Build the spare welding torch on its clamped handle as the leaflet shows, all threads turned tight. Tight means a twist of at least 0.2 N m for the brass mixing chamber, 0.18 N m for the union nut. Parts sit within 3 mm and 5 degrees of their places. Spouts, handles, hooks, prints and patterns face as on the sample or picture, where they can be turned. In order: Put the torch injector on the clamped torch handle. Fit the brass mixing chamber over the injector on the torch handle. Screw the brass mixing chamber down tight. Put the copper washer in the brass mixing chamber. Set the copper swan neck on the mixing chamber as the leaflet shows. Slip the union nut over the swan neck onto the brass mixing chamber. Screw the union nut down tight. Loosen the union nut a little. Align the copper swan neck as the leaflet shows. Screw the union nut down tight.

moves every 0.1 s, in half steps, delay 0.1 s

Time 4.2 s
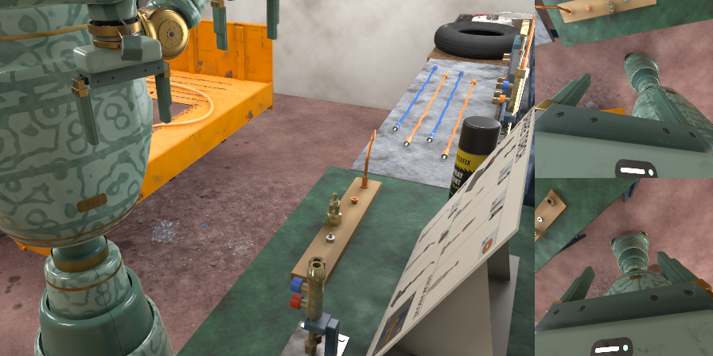C529 R449573423499600501426500433110e391518379 L491555483500600500425500434110e489506555

hold
B501498502
B505493508
B510487516
B515481523
B519475529
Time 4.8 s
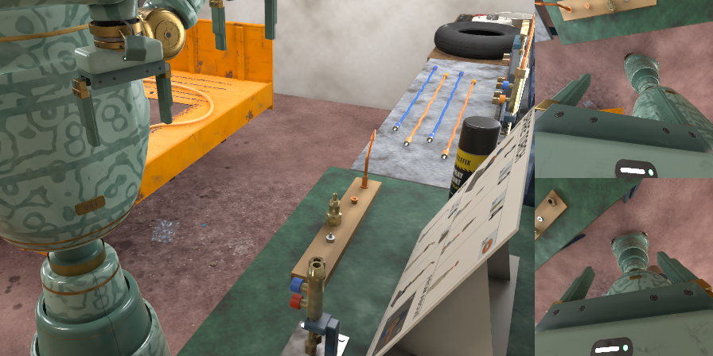C529 R450573420499600500429500430110e395518372 L490555482500600500428500431110e485506553

R500500498 B523471535
B526468540
B529464543
B530463545
L497498496 B530463545
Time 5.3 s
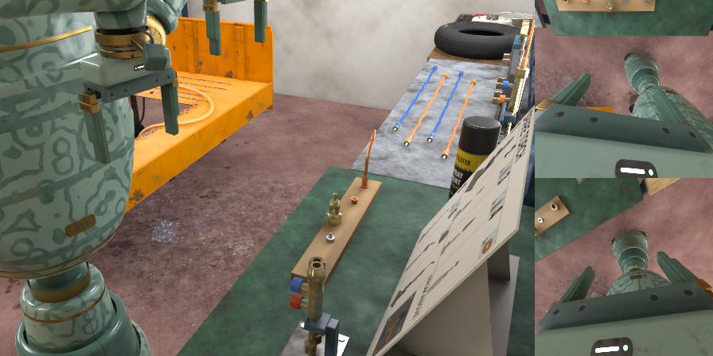C529 R456573408499600500439500421110e406518356 L487555475500600500438500422110e473506546

B529464544
B526467540
B524470536
B520474531
B516479526
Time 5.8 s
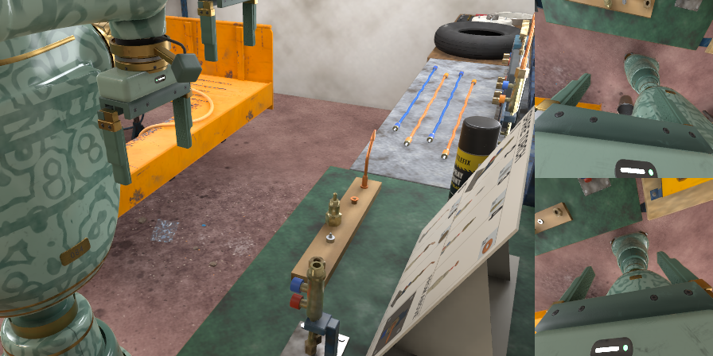C529 R464573396499600501452500412110e423518336 L484555466500600500451500413110e460506534

B512485518
B507491510
hold
hold
hold
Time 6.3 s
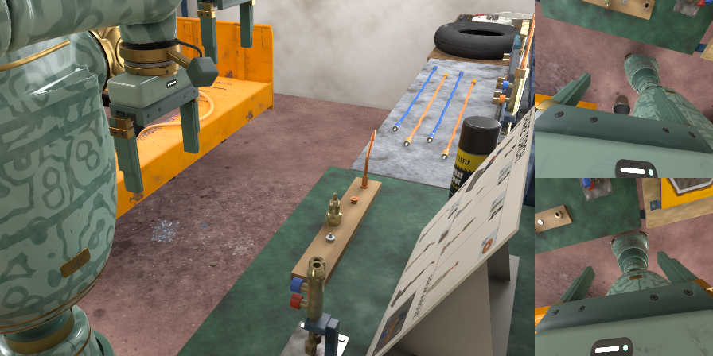C529 R467573392499600500456500410110e431518330 L483555464500600500455500411110e455506529

hold
hold
hold
L498500498498498500500
L497500496494496501500
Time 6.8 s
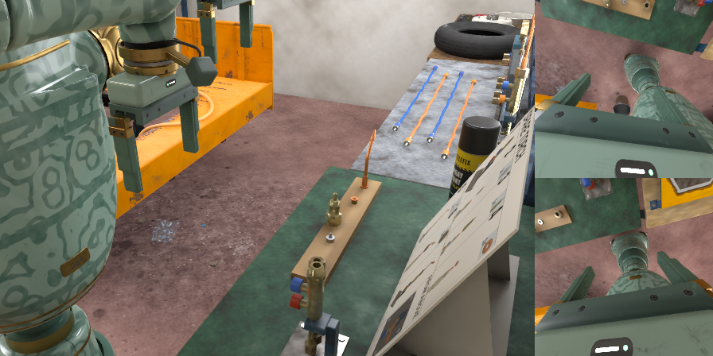C529 R467573392499600500456500410110e431518330 L483555464500600499456499410110e455507530

L498500490488492502500e495506507
L499502484485486505500e491504508
L498502480479482506500e492510512
L499498474473478507500e493516518
L498496468467474511500e494520520
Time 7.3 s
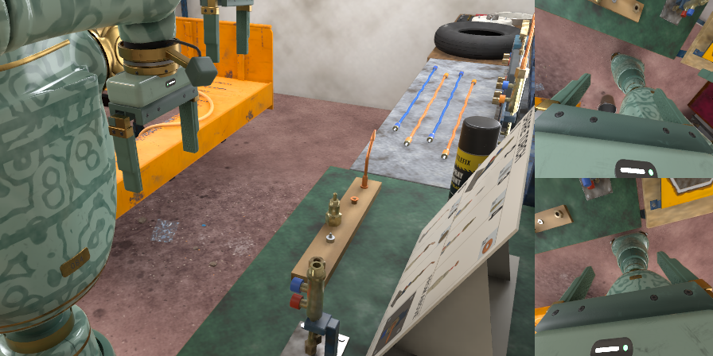C529 R467573392499600500456500410110e431518330 L483555459496598482469481407110e453509533

L498492462464470515500e492520520
L501484455459464518500e492524522
L504474450452458524500e491530526
L508466449447456531500e491534526
L514454448444452536500e495538526
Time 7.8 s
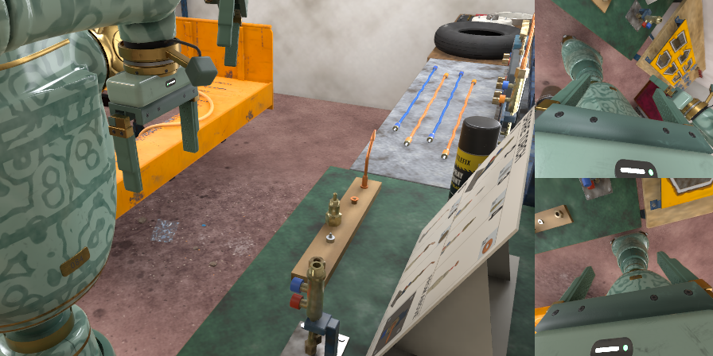C529 R467573392499600500456500410110e431518330 L484550446491580441510442419110e451516539

L523442451440446545500e495542526
L532430457437444553500e497544525
L544422467435444562500e500548522
L559418478431444571500e504550520
L575422495428446580500e504550520
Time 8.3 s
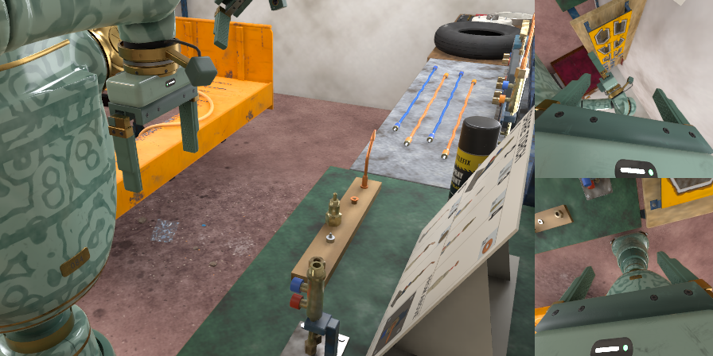C529 R467573392499600500456500410110e431518330 L493533436500535406570433475110e451525544

L588430511428448588500e509552516
L601444527428448596500
L610468539426452600500
L615496546426454607500
L614528550428458608500
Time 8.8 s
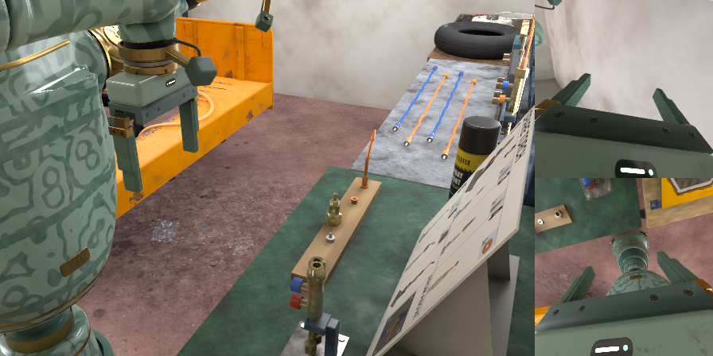C529 R467573392499600500456500410110e430518330 L523519443545485412586534538110e455541547

L606562548432460610500
L592592543435460611500
L574616534442460609500
L552634524450460606500
L526646515457458602500
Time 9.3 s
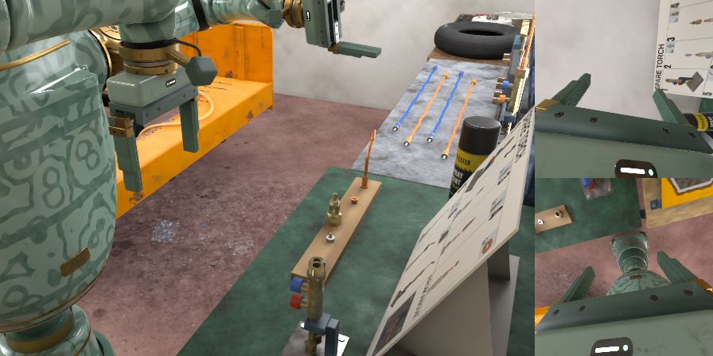C529 R467573392499600500456500410110e431518330 L545542452578506438505599516110e461550546

L502650510465456601500
L491650506469456598500e546532474
L490642502470452596500e553530467
L491628498475448589500e557518460
L486612493482448581500e555504458
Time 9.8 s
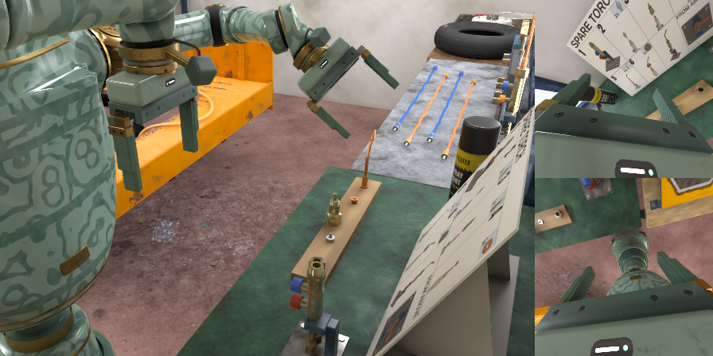C529 R467573392499600500456500410110e431518330 L545581454567562460426561470110e472557540

L478594492488448574500
L470580494495450566500
L466566495502454559500e540504457
L464552495506458550500e536494458
L467540497509462543500e531492463
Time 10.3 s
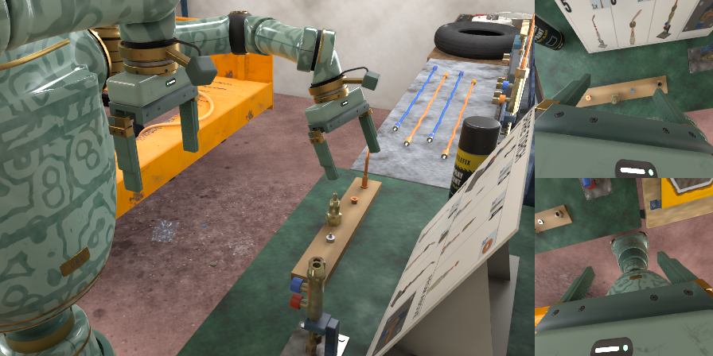C529 R467573392499600500456500410110e431518330 L539604452531593479428509432110e485559528

L471532500511466536500e528494466
L476522501512470528500
L478514500511476524500
L482508500510480518500
L486506501509484515500
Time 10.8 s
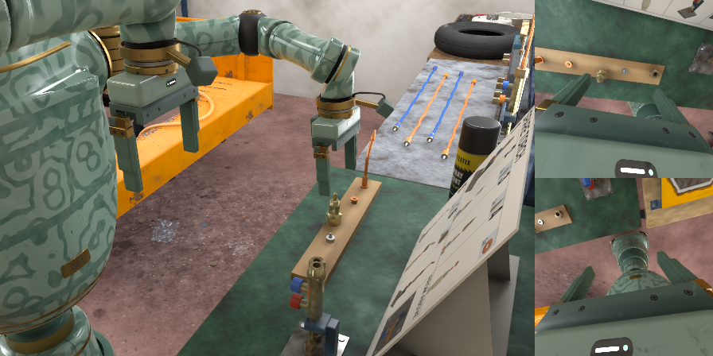C529 R467573392499600500456500410110e431518330 L532611452506600495449499414110e492557519

L490504500506490511500
L492502500505494505500
L496500501502496502500
hold
hold
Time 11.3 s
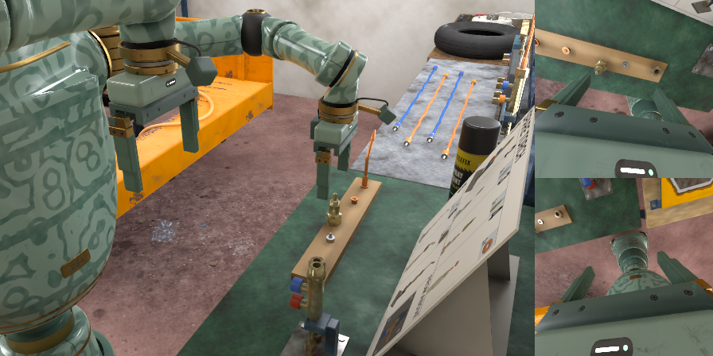C529 R467573392499600500456500410110e431518330 L530612452500600500456500410110e494556516

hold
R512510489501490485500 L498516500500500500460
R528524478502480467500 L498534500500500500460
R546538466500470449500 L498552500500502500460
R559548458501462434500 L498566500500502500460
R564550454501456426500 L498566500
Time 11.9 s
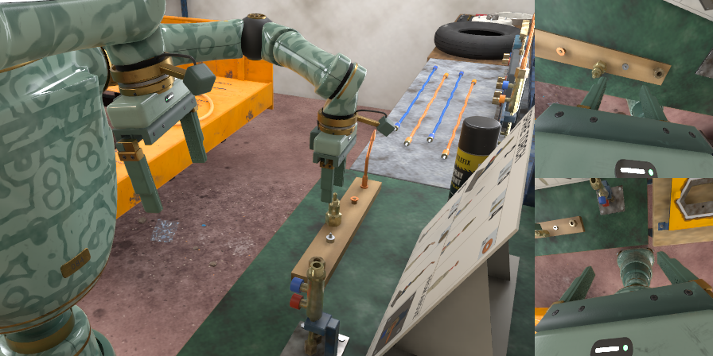C529 R473578388522597502470509405110e427522322 L530620452500600500456500410058e494560515

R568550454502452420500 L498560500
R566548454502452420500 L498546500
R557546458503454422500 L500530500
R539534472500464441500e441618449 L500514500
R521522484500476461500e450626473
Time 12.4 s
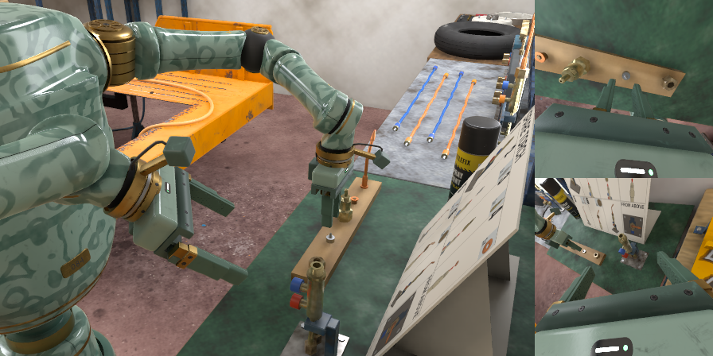C529 R493593375578555530527513405110e410553298 L530635452499600500456500410030e494566514

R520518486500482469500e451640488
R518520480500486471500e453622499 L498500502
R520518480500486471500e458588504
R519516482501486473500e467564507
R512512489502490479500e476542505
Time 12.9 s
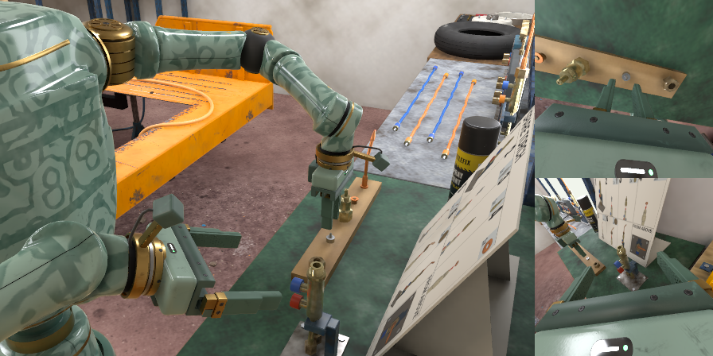C529 R498597371584534543544504410110e400577297 L530635452500600500456499410030e494565514

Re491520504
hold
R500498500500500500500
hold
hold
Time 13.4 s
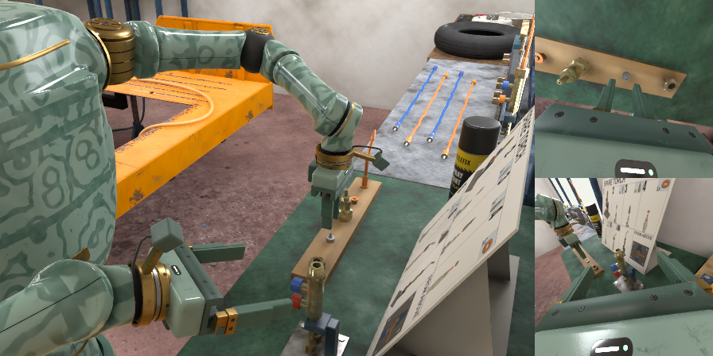C529 R500599369585526547548500412110e397582298 L530635452500600500456499410030e494565514

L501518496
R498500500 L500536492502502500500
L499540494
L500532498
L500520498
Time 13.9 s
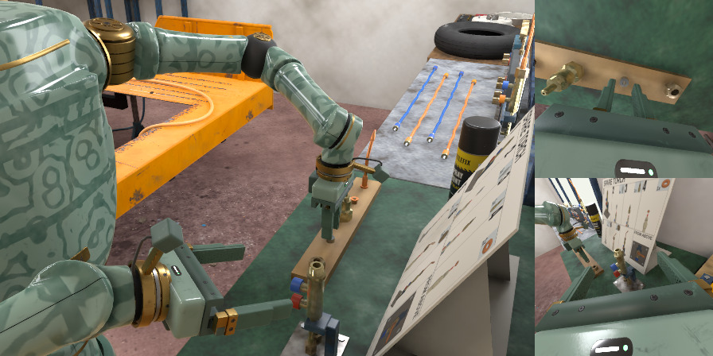C529 R500599369585526547548500412110e397582298 L530641451499600501455500411030e495568512

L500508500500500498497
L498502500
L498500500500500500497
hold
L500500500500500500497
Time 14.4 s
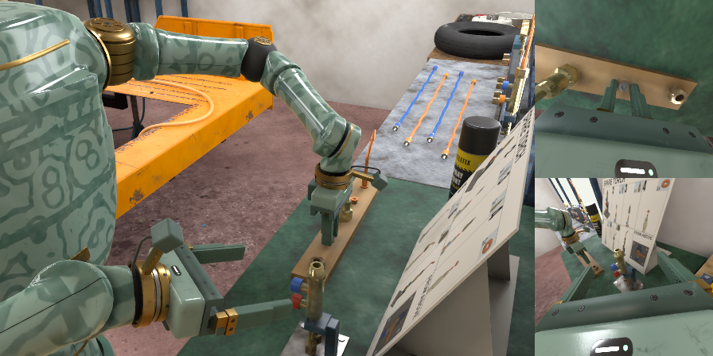C529 R500599369585526547548500412110e397582298 L530644451500600500455500411024e495570511

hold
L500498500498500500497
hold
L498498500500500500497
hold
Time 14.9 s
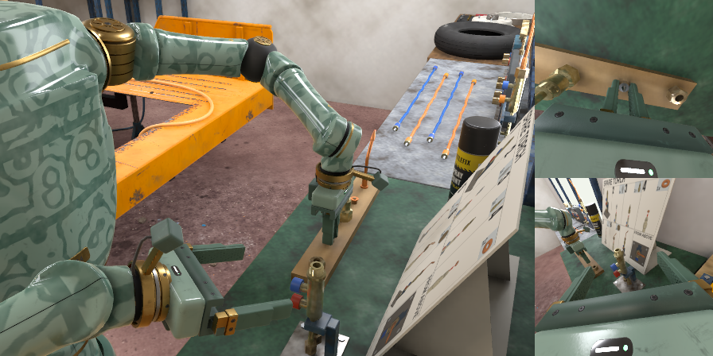C529 R500599369585526547548500412110e397582298 L530644451500600500455500411016e495570512

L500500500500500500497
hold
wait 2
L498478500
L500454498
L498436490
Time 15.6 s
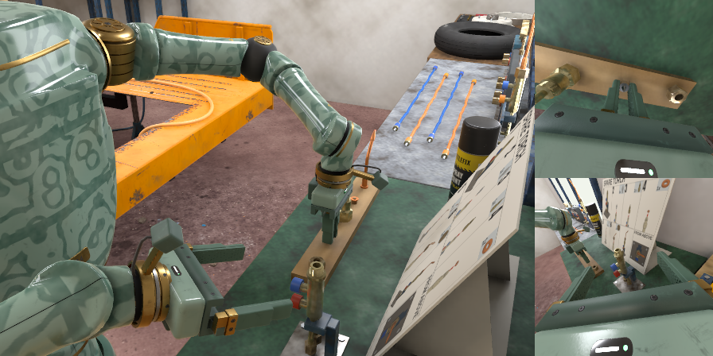C529 R500599369585526547548500412110e397582298 L530642451500600500455500411016e495569512

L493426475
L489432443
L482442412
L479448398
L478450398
